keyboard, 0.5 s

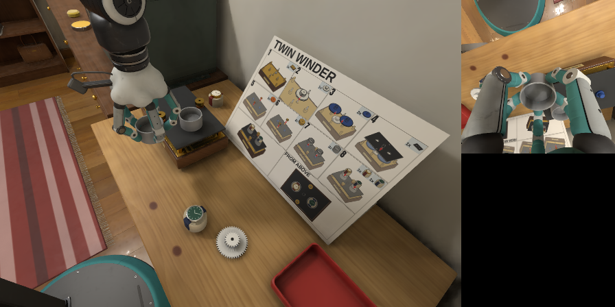R -157 356 375, 0 100 1, 61 -1 79, 52, tips 0 -34 146, 32 -10 146, 20 27 146, -20 27 146, -33 -10 146. Camera 505, 4 76 65, 100 -5 0

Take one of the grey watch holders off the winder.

> a1 f87 s39 x15 little 0 -1 0
